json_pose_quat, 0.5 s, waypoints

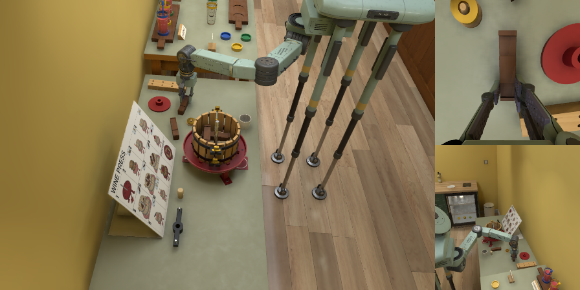R 732 177 27, 1 2 -100, 97 -22 0, 25. Base. Camera 615 1498 1180, -3 -67 -74, -100 -3 6
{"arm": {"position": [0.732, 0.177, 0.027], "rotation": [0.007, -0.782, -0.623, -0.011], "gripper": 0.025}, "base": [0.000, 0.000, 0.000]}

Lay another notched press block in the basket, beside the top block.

{"arm": {"position": [0.726, 0.187, 0.080], "rotation": [0.010, -0.779, -0.627, -0.010], "gripper": 0.001}}
